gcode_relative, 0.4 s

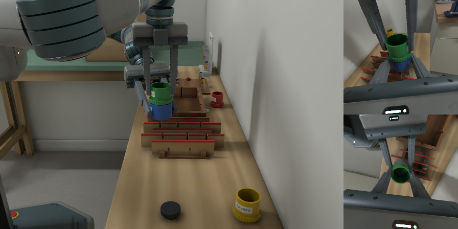R 505 -331 147, 0 0 -100, 99 -16 0, 52. L 506 -333 91, 8 -91 -41, -100 -9 0, 58. Base. Camera 338 -1086 427, 23 88 -41, 97 -25 0

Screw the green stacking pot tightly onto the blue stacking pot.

T1 G91 G1 X-0.1 Y0.0 Z1.1 A0.1 B0.4 C19.1 S63.6
T2 G91 G1 X0.0 Y0.0 Z0.0 A0.0 B0.0 C0.0 S52.6
